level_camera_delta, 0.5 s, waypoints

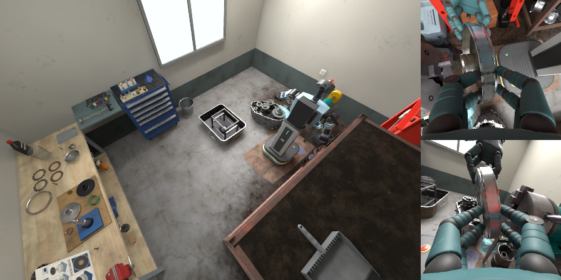R 1328 1728 1351, -44 -1 90, 85 -32 41, 25, tips 18 -20 130, 19 21 131, -19 23 131, -19 -19 130. L 1228 1680 1439, 19 84 -51, -91 -4 -41, 6, tips 19 15 129, 19 -7 125, -19 -8 125, -19 14 129. Base. Camera 2365, -4 84 54, 100 5 0

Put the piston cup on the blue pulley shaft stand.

R497497501503501497485t501522490i500465481m500463481r500532483 L499501496500504502494t500484494i501516492m501517492r501473486 B500500500
